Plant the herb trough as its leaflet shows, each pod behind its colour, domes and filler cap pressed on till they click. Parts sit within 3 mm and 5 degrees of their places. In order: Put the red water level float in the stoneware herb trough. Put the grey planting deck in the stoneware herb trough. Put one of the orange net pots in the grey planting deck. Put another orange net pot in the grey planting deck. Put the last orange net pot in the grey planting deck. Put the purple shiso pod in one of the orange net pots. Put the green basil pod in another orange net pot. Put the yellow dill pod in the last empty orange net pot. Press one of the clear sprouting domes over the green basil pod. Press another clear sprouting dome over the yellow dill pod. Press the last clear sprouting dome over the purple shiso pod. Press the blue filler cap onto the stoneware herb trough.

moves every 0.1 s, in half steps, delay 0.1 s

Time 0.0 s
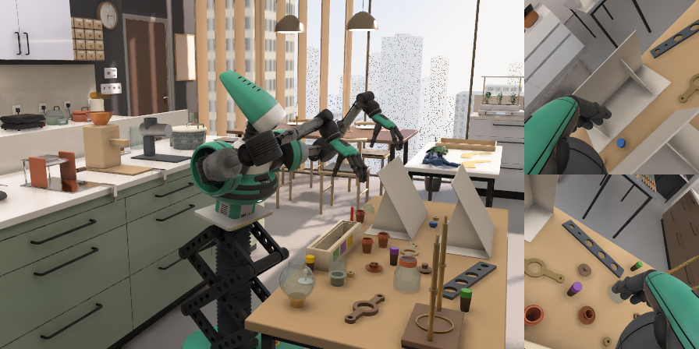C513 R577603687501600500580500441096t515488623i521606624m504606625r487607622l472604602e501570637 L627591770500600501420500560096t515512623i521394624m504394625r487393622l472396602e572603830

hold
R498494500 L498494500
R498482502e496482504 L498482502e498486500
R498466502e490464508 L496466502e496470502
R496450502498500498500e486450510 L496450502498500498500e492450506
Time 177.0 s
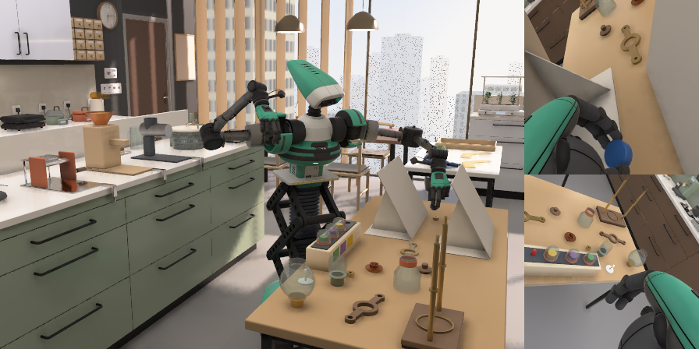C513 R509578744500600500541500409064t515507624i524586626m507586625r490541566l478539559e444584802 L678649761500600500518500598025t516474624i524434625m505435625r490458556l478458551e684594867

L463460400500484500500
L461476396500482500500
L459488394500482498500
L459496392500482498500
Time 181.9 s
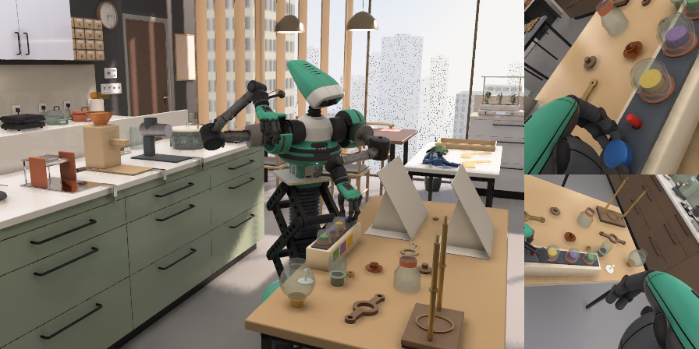C513 R509578744500600500541500409064t515507624i524586626m507586625r490541566l478539559e445584802 L582654725500600500449500586025t515474624i524435625m504435625r490457556l478458551e629598808

hold
hold
hold
L500506500
L500512500
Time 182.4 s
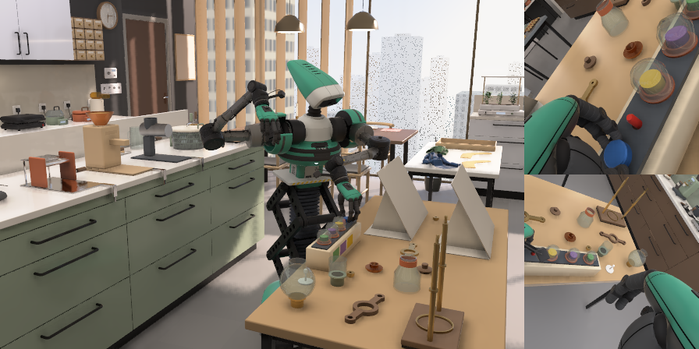C513 R509578744500600500541500409064t515507624i524586626m507586625r490541566l478539559e445584802 L582655725500600500449500586025t515474624i524435625m504435625r490457556l478458551e629599808

L500512500
hold
hold
Lt502478494i499511497m501510496
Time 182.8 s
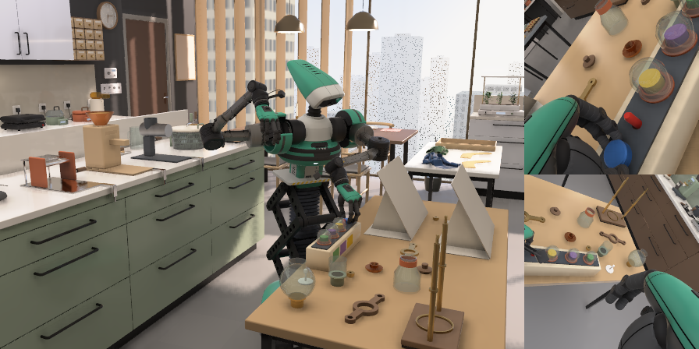C513 R509578744500600500541500409064t515507624i524586626m507586625r490541566l478539559e445584802 L582656725500600500449500586026t515476624i524434626m505434625r490457556l478458551e629599808

L500500500t500501500i500501500m500501500
Li500499500m500499500
Lt500501500i499498500m499499500
Lt500501500i500498500m500498500
Lt500502500i500497500m500497500
Lt500507500i500491500m501491500r500502503l500501503
Lt500512500i500489500m501488500r500503504
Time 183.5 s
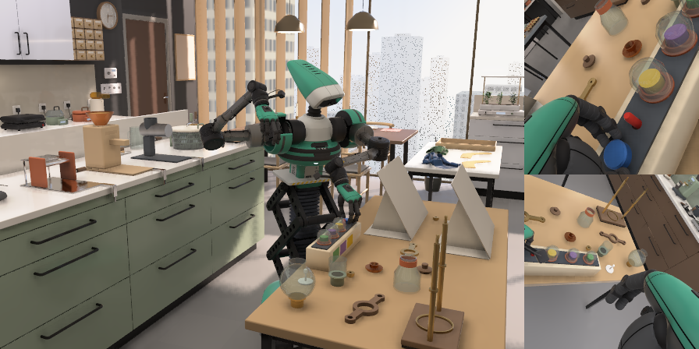C513 R509578744500600500541500409064t515507624i524586626m507586625r490541566l478539559e445584802 L582656725500600500449500586035t515479624i524429626m504429625r490457556l478459551e629599808

Lt501512500m501491500r500501505l501502506
Lt501507500m501496500r500501503
Lt501500500l500500503
Lt500497500m501500500r500500502l500500502
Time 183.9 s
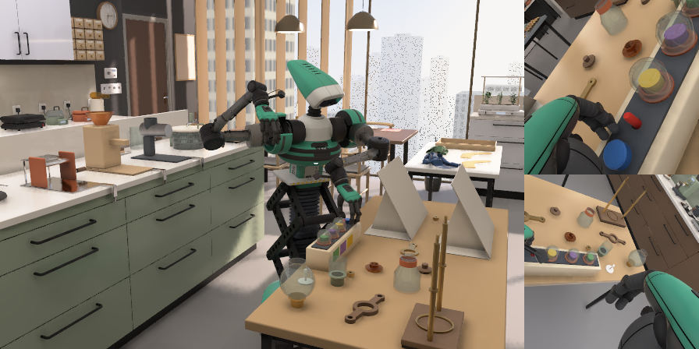C513 R509578744500600500541500409064t515507624i524586626m507586625r490541566l478539559e445584802 L582656725500600500449500586052t516488624i524421626m506421626r490460562l478460557e629599808

Lr500500502l500500502
L500496502t499498500
L500482502500502500500r500500502
L500458504500504500500t500499500r500500502l501500501
L504438520500508500500r500500502e532468504
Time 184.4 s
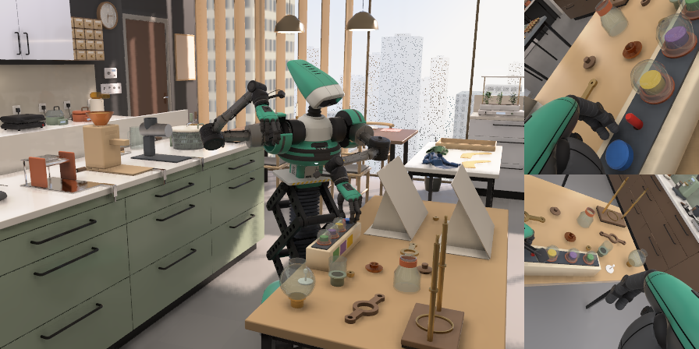C513 R509578743500600500541500409064t515507624i524586626m507586625r490541566l478539559e445584802 L582652725500600500450500587051t515486624i524421626m506421626r490460564l479461559e630598808

L508426546500518500500r500500502e558464511
L511422566500524500500e576464523
L513422574502526500500
L513422576502528500500
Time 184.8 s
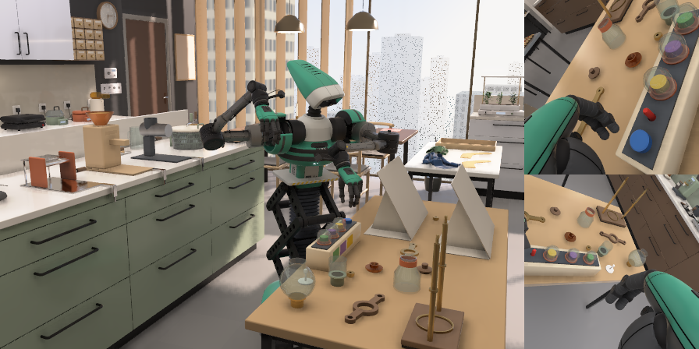C513 R509578744500600500541500409064t515507624i524586626m507586625r490541566l478539559e445584802 L584637737500600499463501593050t515486624i524421626m506421626r490460566l479461559e644591812

L511422576502528500500
L511424574502526500500
L511426572502526500500
L511448560502522500500e540476530
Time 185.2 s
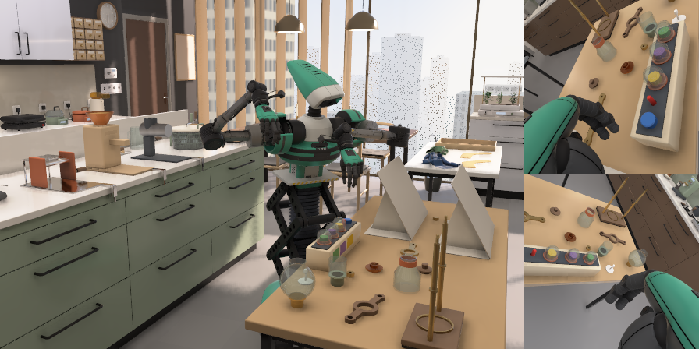C513 R509578744500600500541500409064t515507624i524586626m507586625r490541566l478539559e445584802 L586621752500600499481501598050t515486624i524421626m506421626r490460566l479461559e656586819

L508480542502514500500
L504502522502508500500
L500506510
L500502502
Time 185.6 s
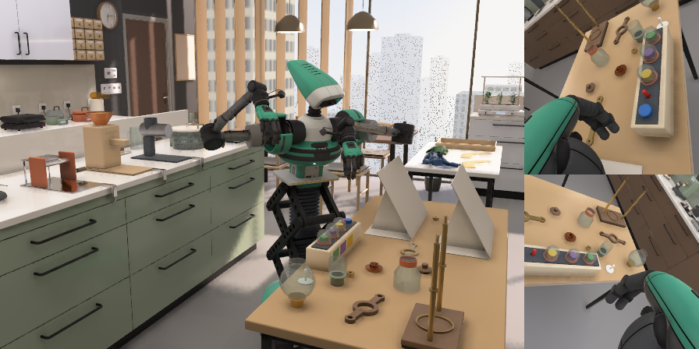C513 R509578744500600500541500409064t515507624i524586626m507586625r490541566l478539559e445584802 L587619758500600499489501599050t515486624i524421626m506421626r490460566l479461559e660584822

hold
hold
hold
hold
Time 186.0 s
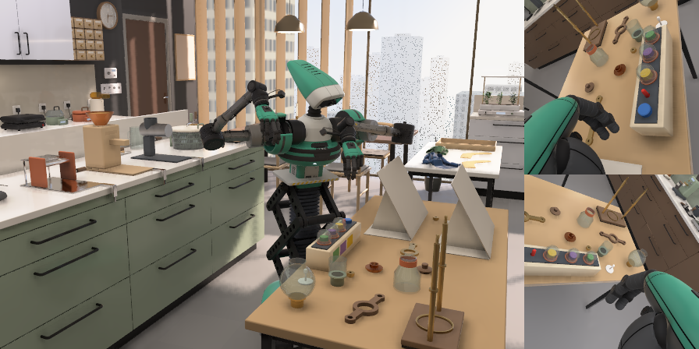C513 R509578744500600500541500409064t515507624i524586626m507586625r490541566l478539559e445584802 L587619758500600500488500599050t515486624i524421626m506421626r490460566l479461559e660584822

hold
hold
hold
hold
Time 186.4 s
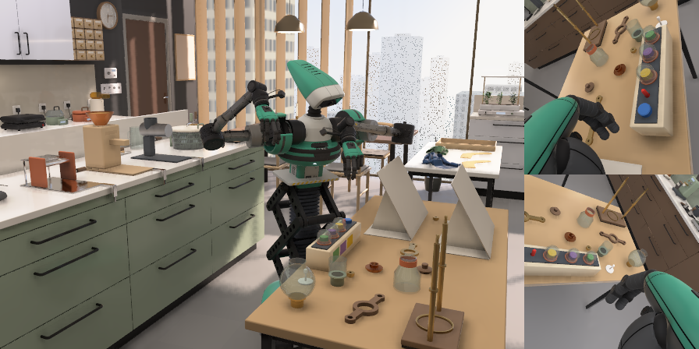C513 R509578744500600500541500409064t515507624i524586626m507586625r490541566l478539559e445584802 L587619758500600500488500599050t515486624i524421626m506421626r490460566l479461559e660584822

done
